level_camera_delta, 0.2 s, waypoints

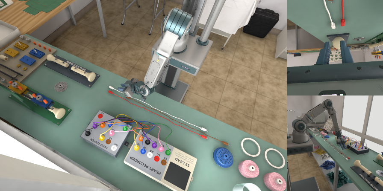R -101 864 570, -70 59 40, -50 0 -87, 22. Base. Camera 958, 4 86 51, 100 -5 0

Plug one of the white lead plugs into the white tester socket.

R483537522503489505500
